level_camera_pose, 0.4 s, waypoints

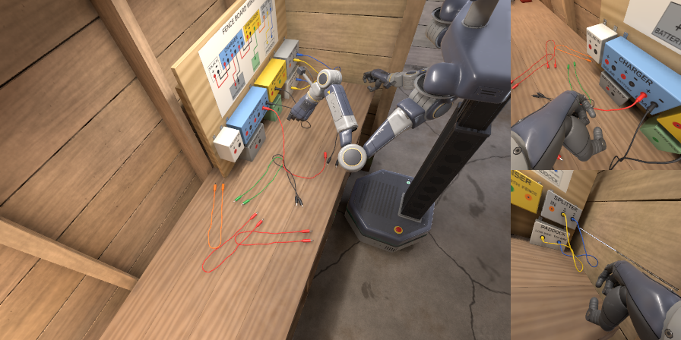R 438 966 1173, -43 85 31, -37 -48 80, 11, tips 17 29 106, 18 65 108, 6 43 74, -10 40 66, -21 39 60. L 42 814 874, -18 78 60, 70 -32 64, 10, tips 18 -29 106, 17 -65 108, 6 -43 74, -10 -40 66, -21 -39 59. Base. Camera 1047, -13 81 58, 99 16 0
R610741543457585531463452580011t500500500i500500500m500500500r500500500l500500500 L511703469482578560570468564010t500500500i500500500m500500500r500500500l500500500 B500500500

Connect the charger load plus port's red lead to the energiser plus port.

Rt499500500m500500499 L528713456493579561592481535010
